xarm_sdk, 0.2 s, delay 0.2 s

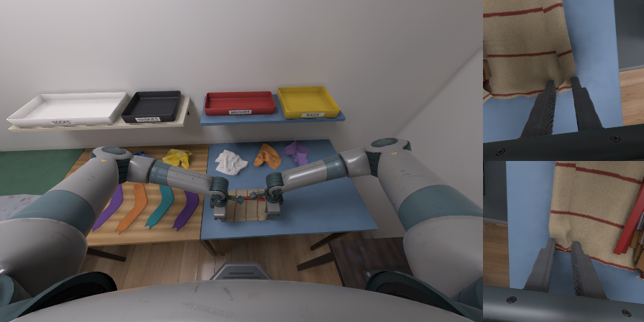R 416 -131 18, -9 0 -100, 100 0 -9, 24. L 404 85 19, -6 0 -100, -100 1 6, 24. Base. Head 0 52. Camera 131 0 807, 62 0 -79, 0 -100 0
right.set_servo_cartesian([415.5, -130.9, 18.4, -174.9, 0.1, 90.3])
right.set_gripper_position(162)
left.set_servo_cartesian([404.0, 85.2, 19.3, 176.5, 0.1, -90.4])
left.set_gripper_position(159)
base.move(0.0, 0.0, 0.0)
head.move(-0.1, 51.7)

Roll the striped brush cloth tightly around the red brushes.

right.set_servo_cartesian([419.0, -131.2, 13.3, -174.9, 0.0, 90.3])
right.set_gripper_position(97)
left.set_servo_cartesian([406.3, 85.1, 14.9, 176.0, 0.1, -90.4])
left.set_gripper_position(93)
base.move(0.1, 0.0, 0.0)
head.move(-0.1, 51.6)
